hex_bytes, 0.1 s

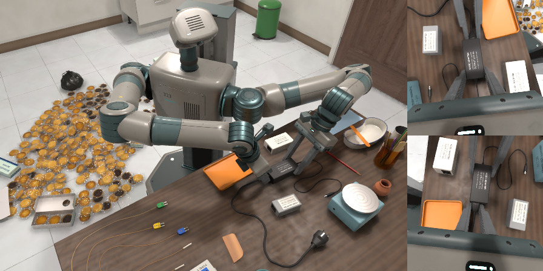R 191 786 601, 38 90 19, 45 0 -89, 22. L 296 781 647, -35 92 -15, -46 -3 89, 50. Camera 805, 0 70 71, 100 0 0

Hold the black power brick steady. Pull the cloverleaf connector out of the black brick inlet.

7E47FF7F3800800800FFC800800800800800800B01
